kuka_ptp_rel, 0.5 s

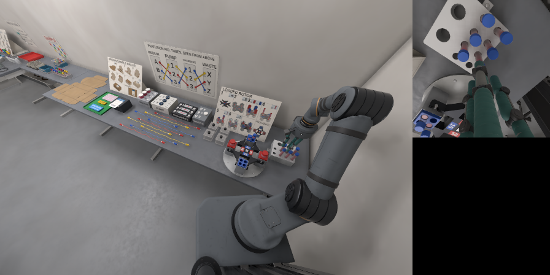R joints 74 -45 36 99 -13 52 -6, 445 -334 958, 0 0 -100, -59 -81 0, 29. Torso joints 805. Base. Camera 14 165 1632, 61 -3 -79, -5 -100 0

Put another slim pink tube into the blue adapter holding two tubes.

PTP_REL {A1 0.14, A2 -0.11, A3 2.52, A4 0.47, A5 0.82, A6 -3.30, A7 0.78}
